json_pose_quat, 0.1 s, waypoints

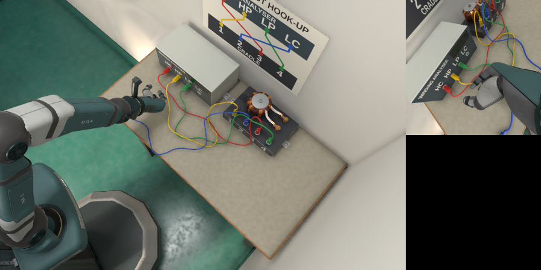R 565 233 92, 37 77 -51, 50 -63 -59, 13, tips 15 27 124, 15 66 125, 7 43 74. Camera 427 -319 1087, 18 30 -94, 84 -54 -2
{"arm": {"position": [0.565, 0.233, 0.092], "rotation": [0.400, -0.855, -0.156, -0.291], "gripper": 0.013, "thumb": [0.015, 0.027, 0.124], "index": [0.015, 0.066, 0.125], "middle": [0.007, 0.043, 0.074]}}

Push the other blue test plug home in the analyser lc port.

{"arm": {"position": [0.554, 0.234, 0.093], "rotation": [0.386, -0.854, -0.204, -0.281], "index": [0.015, 0.067, 0.125]}}
